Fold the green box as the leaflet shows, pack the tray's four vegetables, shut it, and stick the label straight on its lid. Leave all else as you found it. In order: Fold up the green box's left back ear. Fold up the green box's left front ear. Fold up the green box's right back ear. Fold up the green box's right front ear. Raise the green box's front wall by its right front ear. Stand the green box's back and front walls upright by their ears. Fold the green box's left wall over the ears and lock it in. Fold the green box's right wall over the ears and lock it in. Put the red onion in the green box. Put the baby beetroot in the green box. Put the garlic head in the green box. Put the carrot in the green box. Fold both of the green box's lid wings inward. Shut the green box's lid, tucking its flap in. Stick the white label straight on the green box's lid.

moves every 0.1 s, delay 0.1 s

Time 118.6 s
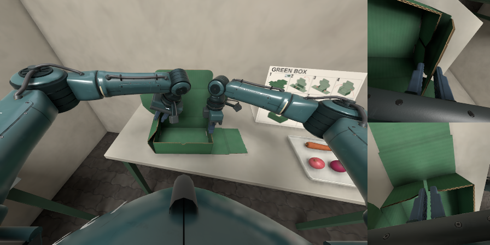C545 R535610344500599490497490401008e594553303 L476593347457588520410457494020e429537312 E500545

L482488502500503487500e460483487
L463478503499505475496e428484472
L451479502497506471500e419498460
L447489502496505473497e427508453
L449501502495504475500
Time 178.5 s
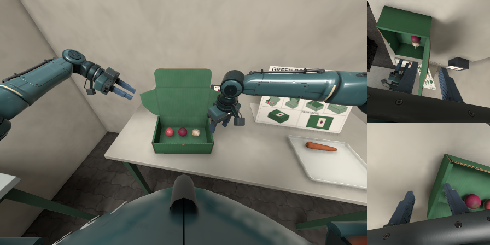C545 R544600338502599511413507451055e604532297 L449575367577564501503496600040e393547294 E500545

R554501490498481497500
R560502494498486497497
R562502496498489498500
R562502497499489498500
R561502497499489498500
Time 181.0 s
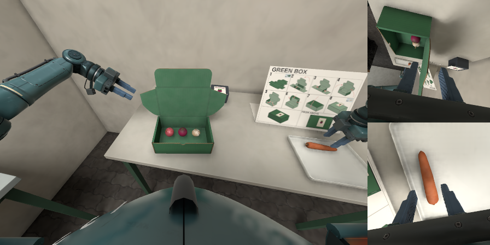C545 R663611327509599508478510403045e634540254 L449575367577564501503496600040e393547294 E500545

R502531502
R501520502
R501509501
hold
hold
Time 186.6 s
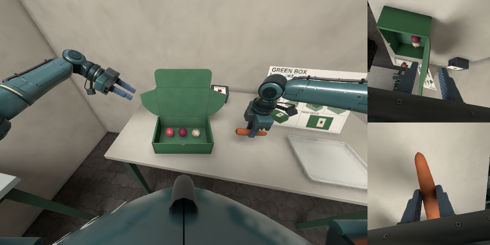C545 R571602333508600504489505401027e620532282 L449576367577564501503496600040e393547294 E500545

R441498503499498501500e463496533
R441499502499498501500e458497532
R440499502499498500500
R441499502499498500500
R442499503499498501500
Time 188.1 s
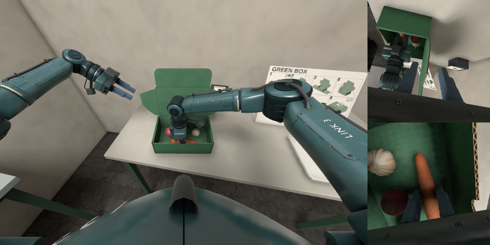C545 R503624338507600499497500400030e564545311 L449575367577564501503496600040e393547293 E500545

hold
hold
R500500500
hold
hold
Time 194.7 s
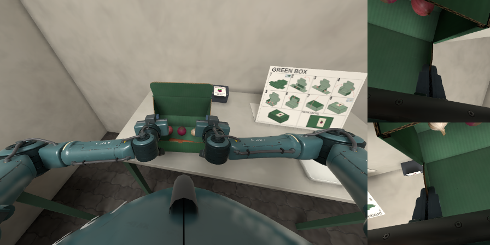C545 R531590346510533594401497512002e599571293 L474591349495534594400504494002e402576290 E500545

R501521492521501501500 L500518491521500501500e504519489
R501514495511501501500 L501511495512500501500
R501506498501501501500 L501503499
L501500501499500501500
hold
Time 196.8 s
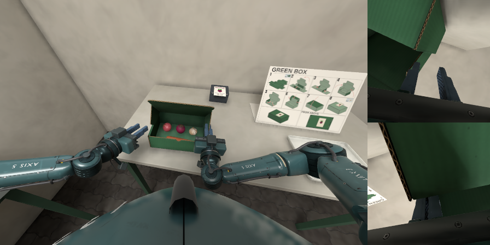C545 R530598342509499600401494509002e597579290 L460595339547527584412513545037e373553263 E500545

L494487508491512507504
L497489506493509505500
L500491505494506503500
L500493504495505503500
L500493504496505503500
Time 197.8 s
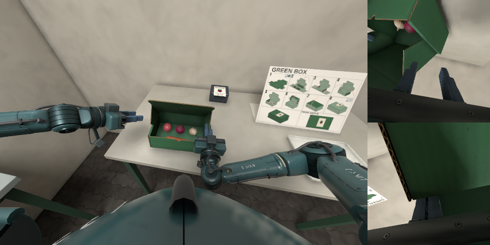C545 R530598342510499600401493509002e597579290 L458585344561551560425513565041e373529264 E500545

L500488504498506507500e506482504
L503487501498507507500
L504487500497507507500
L504487501497507507500
L503487501498507507500e501500503
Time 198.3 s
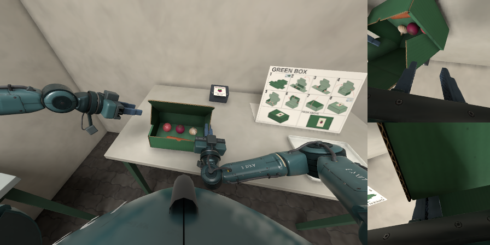C545 R530598342510499600401493510002e597579290 L459578345561561550432507573044e376521266 E500545

L504482501498509510503e503500507
L508470500496515516500e510493516
L515462499495520521500e519482526
L521464497495521523500
L531471497497521524500
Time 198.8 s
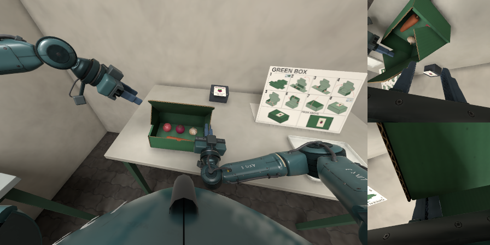C545 R530598342510499600401493509002e597579290 L463563344552580530455495589047e381517273 E500545

L545482496499520524500
L556491496501520524500e565464536
L559496496501520524500e574468533
L557506496501517523500e576478528
L553523498501510521500e576490524
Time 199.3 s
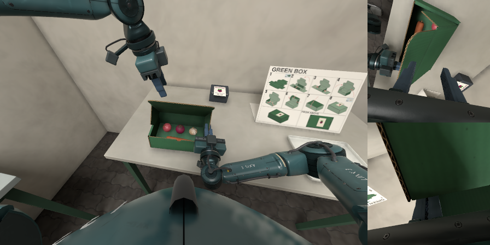C545 R530598342510499600401493509002e597579290 L490556342519597516497484599047e412498292 E500545

L540528499501504516500e562499517
L520517500501502508500
L504504500
hold
hold
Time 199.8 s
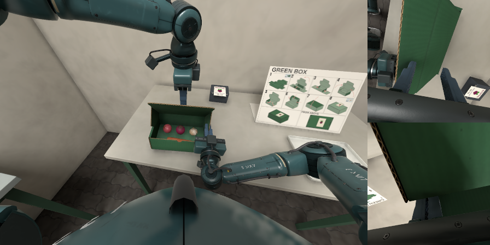C545 R530598342509499600401493509002e597579290 L503564341501599517507483598047e437496299 E500545

L494510497502503499500
L488521494504506499506
L491531496
L497538502e502512508
L499542514500500501492e510517512
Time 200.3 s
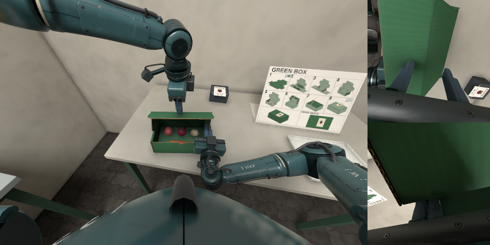C545 R530599342509499600401494509002e597579290 L500571339503598521512479597054e432498299 E500545

L501537523e512520514
L501524517
L501511508
hold
hold
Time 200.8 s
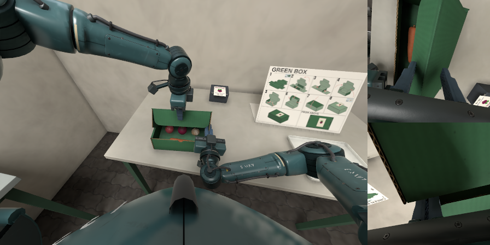C545 R531599343512500599401495512002e596579290 L500585345502598520512480597046e436504304 E500545

hold
hold
R499501499500499502524
hold
R500501499
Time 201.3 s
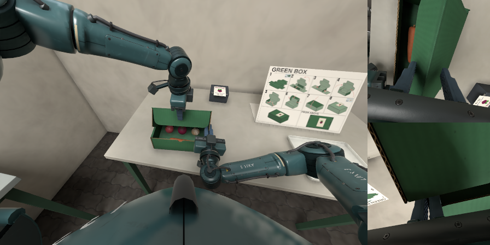C545 R531599342512500599401494512009e596579290 L500585345502598520512480597046e436504304 E500545

hold
hold
hold
R499500494
R498500483499501498500
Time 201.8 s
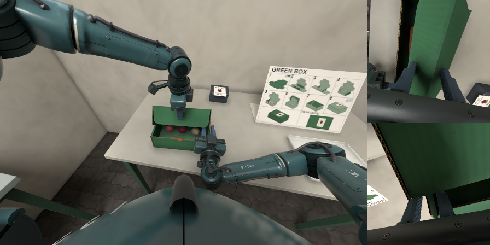C545 R531599342511500599401493511026e597580290 L500585345503598520512479597046e436504304 E500545

R496500474499501497500e496514492
R496500473500501497503e496520487
R510501476500500493500e512516478 L503503499503500500500
R534500481499498485500e540503464 L508508495509498499500
R544499496499495479500e551483467 L509512491513498499500
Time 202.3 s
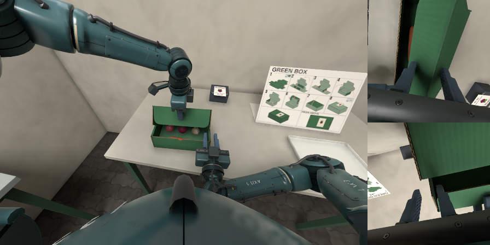C545 R533599329511500599401504511029e598586283 L501585345503597524511476596046e437504304 E500545

R537500515499494475500e542469483 L505515489515499499500
R525502534498494473500e527466497 L501516491515500498500e506496498
R516503548498494472500e515469506 L499517492515500498500e505502502
R510503554498494473500e506474511 L499517493514500499500
R509502556497494473500e502477513 L499517494514500499500
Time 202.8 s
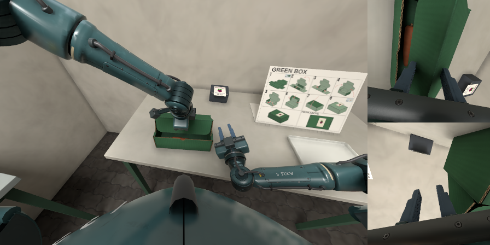C545 R549599344500501600414551500029e617573275 L502593340505586551509449586047e441500302 E500545

R509502555497494473500e499479514 L500514495507500499503
R509503555498494473500e495481516 L500508497493500500500e493509505
R508502556498494472500e491482518 L500504498484500502500e484511506
R508502557497494472500e488483520 L499503497480500502500
R508503556497494473500e485483521 L499506495480500501506
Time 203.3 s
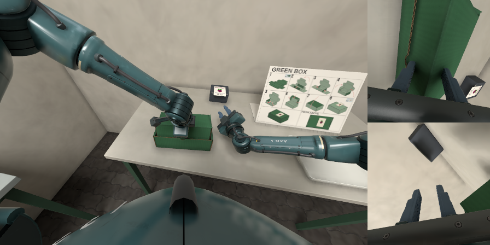C545 R555600374492508599452587489029e615561283 L502598338504589546509454588050e442504304 E500545

R508502556498494473500e480485523 L500509493480500501500
R507506554498495476500e476489523 L500513494480500502500
R508512553498496481500e470498524 L499514495480500501500
R506512540499497488500 L499514497480500501500
R502506518 L499515498480500502500
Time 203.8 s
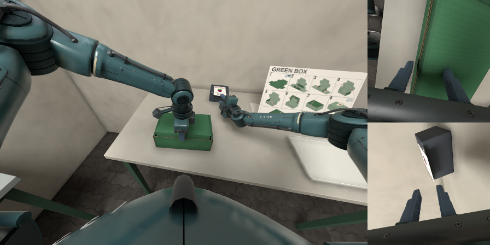C545 R560604403488517598494598482029e604555296 L502603334501599511510489599056e438513308 E500545

L500512499484501501500
hold
L501503499498500500500
hold
hold
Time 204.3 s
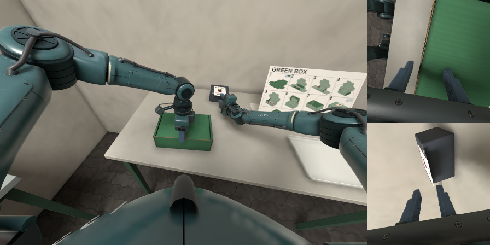C545 R561605406488517598496598482029e601556298 L502607334499600494510506599056e439521311 E500545

R501505509 L495485511502488500494
R503508518501500500500 L490469523505476500490
R504508521 L489470526505471499500e494479493
R504505520501500499500 L491482520502471500497
R505503521 L492491518500471500500
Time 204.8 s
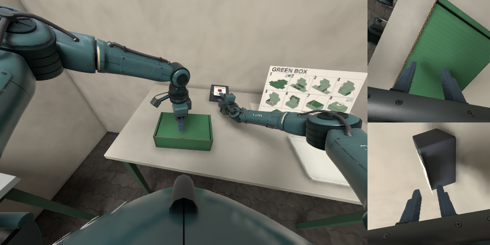C545 R562607412487517598496598483029e596560299 L499598342500600500482500598046e437515309 E500545

R505502520500500500471 L492495518500471500497
R503500512 L491497517500471500500e503498500
L492497516500471500496e504498500
L492497516500471500500e504499500
R500501500 L492498517500471500497e504501500
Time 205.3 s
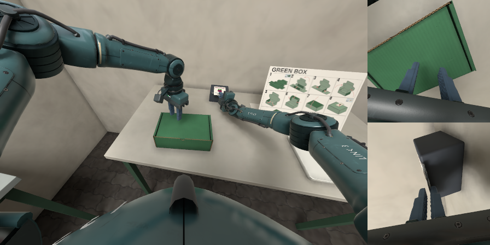C545 R564608419487517598496598483004e588564302 L494594352500600500428500569036e438514308 E500545

L492497517500471500500e501506502
L492497517500471500497e499509503
L491498517500471500500e502506502
L492498516500473500500
L496499510500484500500
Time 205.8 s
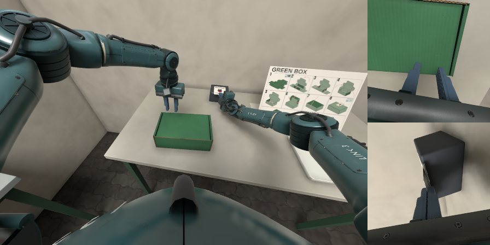C545 R564608419488516598496599483000e588564302 L490593361500600500403500525030e440517309 E500545

hold
hold
hold
R500486498
R499471496e517474501
R499463494
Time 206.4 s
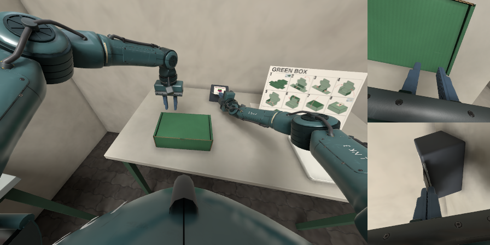C545 R564608419488516598496598483000e590562302 L489592363500600500401500511030e441518310 E500545

R499466495
R500480498 L500500500
hold
hold
R500500500
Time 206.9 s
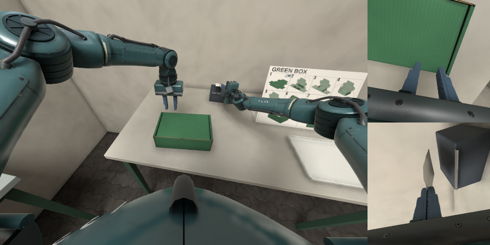C545 R563593417488517598496598483000e596551301 L489592363500600500401500512030e440517310 E500545

R498500497
R487500482
R476499465500499500500
R471499458500498500500e515487492
R471500457500498500500e510490495
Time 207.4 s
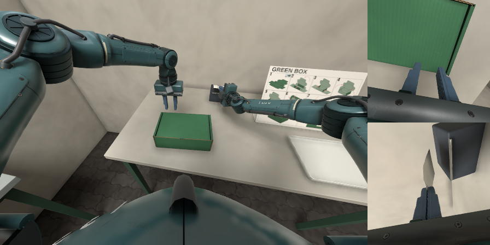C545 R557593409487516598496598483000e600549299 L489592363500600500401500512030e440517310 E500545

R470501457500498500500
R469500457499498500500
R470499458500498500500
R470500458500498500500e499499501
R470501458500498500500e496499503
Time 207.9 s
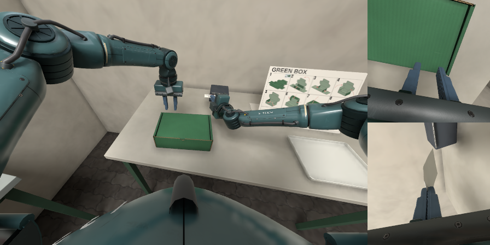C545 R540592386483517597497598482000e604547297 L489593363500600500401500512030e440518310 E500545

R469499458500497500500e493503504
R469499457e492505505
R470500457499498500500e489508506
R470500458500498500500e485509508
R470500458500498500500e482511509
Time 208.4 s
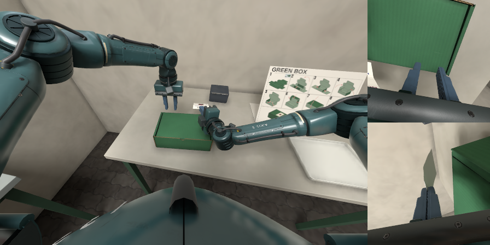C545 R525592365480517596498598482000e600548299 L489592363500600500401500512030e440517310 E500545

R469500457500498500500e478513510
R472501461500498500500e476512510
R482508475499498500500
R494514491498499500500 L502500500
R500517497498500501500 L517503499
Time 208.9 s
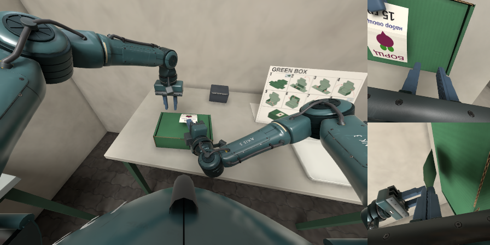C545 R509592343476518595498598481000e590554304 L489592363500600500401500512030e441517310 E500545

R500517496498500501500 L532506497
R500518495498500500500 L538508496
R499516496498500500500 L536510497e531509500
R499510498498500500500 L530519497
L521527498
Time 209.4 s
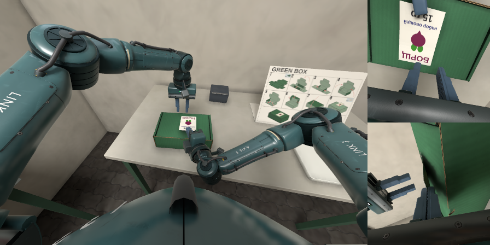C545 R508602340476522595498597477000e588560303 L502595362500600500401500512030e453522310 E500545

L511529499
L504525500e500520502
L500514500
L499508500500499500500
hold
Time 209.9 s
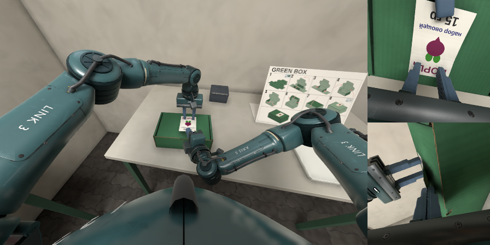C545 R508603340476523594498597476000e589561303 L510606362500600500401500512030e458531312 E500545

hold
R500498500500500500513
R500496499
R500497499
R500498497
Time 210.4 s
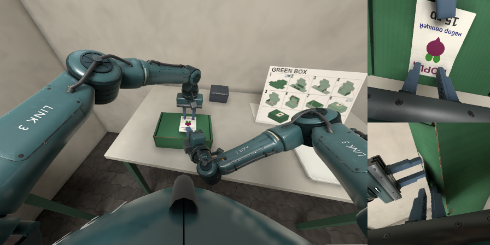C545 R508603340475522594498597476013e589560303 L510606361500600500401500511030e458531312 E500545

R499498485e496502501
R499496470500500500505e493505501
R505494468e498505499
R514493473e508504495
R526494484e527505486
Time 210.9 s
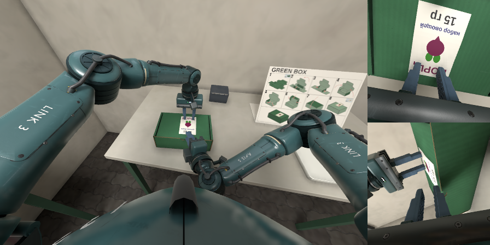C545 R509601329475523594498597476018e587562303 L510607362500600501401500511030e458531312 E500545

R535496493501500500500e543505476
R539497497502500500500
R540497497502500500504e545493469
R538497497e547495461
R535498497501500500500e541497458
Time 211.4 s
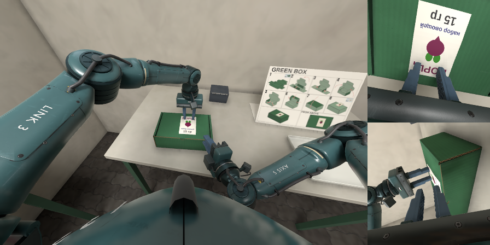C545 R527597323475520595498598479022e608561291 L510606361500600501401500511030e458531312 E500545

R522499499e525497472 L499508500
R507500501e508499490
hold
hold
hold
L499506500
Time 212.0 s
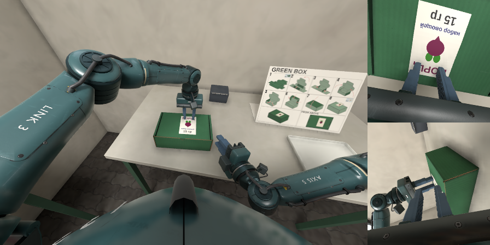C545 R537596322475519595498598480022e620560278 L510606362500600501401500511030e458531312 E500545

L499497499
L499489496
L499488483
L498496470
L497510477e487490499
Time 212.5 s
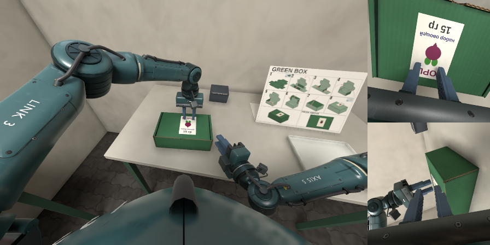C545 R536596322475519595498598480022e620560278 L509603356500600500401500511030e455527311 E500545

L498518491
L500513499
L501505500
L500496499
L500487496
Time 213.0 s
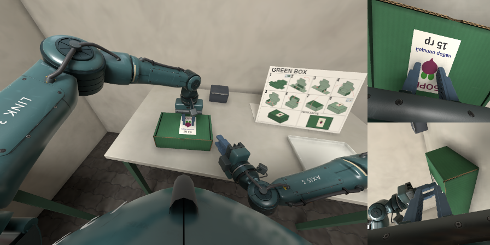C545 R537597322475519595498598480022e620560278 L509607352500600501401500511030e452525312 E500545

L499488483
L497497470e488482496
L498510477
L499517492500500500500
L500514499
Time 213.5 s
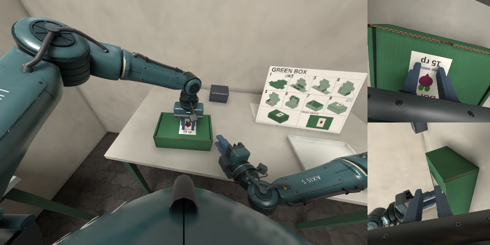C545 R537597322475519595498598480022e620560278 L508606342500600500401500511030e448519310 E500545

hold
hold
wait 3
R501500502
hold
hold
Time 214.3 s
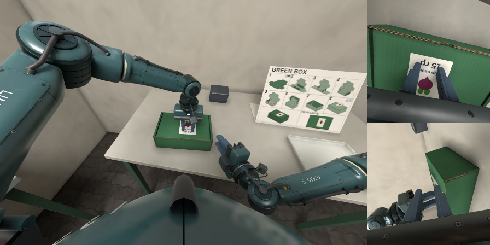C545 R537597322475519595498598480022e620560278 L508607343500600501401500511030e448520311 E500545

hold
L497485500
L491467500e487481494
L476464501e475476491
L462475499e465481491
L455482500e460485489
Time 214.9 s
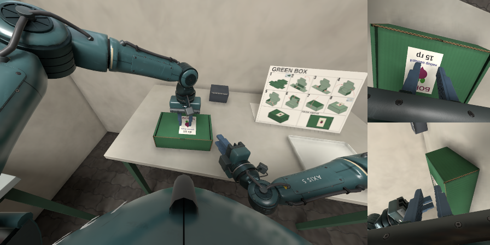C545 R537596322475519595498598480022e620560278 L502596342500600500401500511030e442513308 E500545

L453485500e460488487
L454485500e461491486
L453485500e462493484
L452485499e463494482
L456487499e467496482
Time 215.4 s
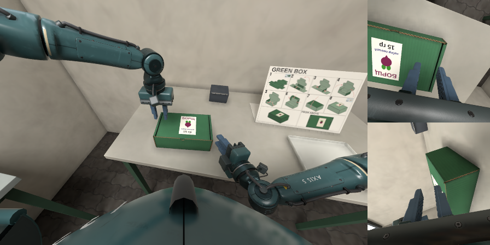C545 R537597322475519595498598479022e620560278 L477587342500600500401500511030e420507301 E500545

L473491500
hold
L500500500
hold
hold
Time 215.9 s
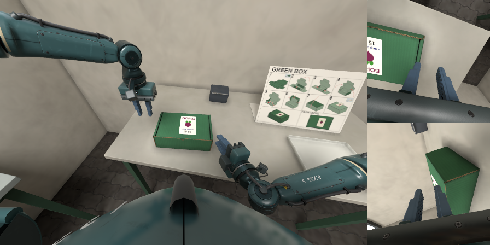C545 R537597322475519595498598479022e620560278 L465583342500600500401500511030e410506296 E500545

hold
hold
hold
hold
hold
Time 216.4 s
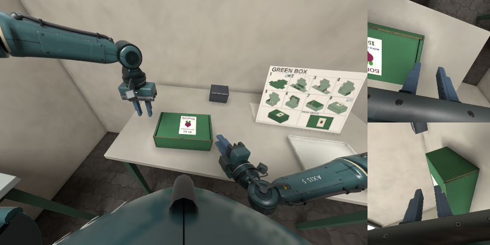C545 R537597322475519595498598479022e620560278 L465583342500600500401500511030e410506296 E500545

hold
hold
hold
hold
hold
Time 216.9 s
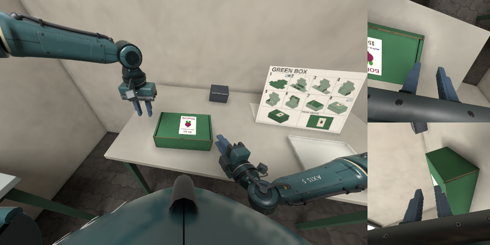C545 R537597322475519595498598479022e620560278 L465583342500600500401500511030e410506296 E500545

done
